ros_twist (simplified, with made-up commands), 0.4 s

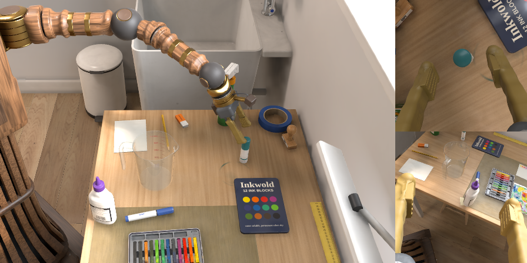R 377 -29 399, 37 79 -49, 87 -48 -11, 100. L 657 556 126, 44 23 -87, 46 -89 0, 59. Camera 1199 -274 1062, -47 54 -69, 74 68 3

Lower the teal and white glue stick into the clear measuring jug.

right_twist: {linear: {x: 0.000, y: 0.000, z: 0.000}, angular: {x: 0.00, y: 0.00, z: 0.00}}
right_gripper: {position: 0.100}
left_twist: {linear: {x: 0.008, y: 0.003, z: -0.029}, angular: {x: 0.00, y: 0.00, z: 0.00}}
left_gripper: {position: 0.059}
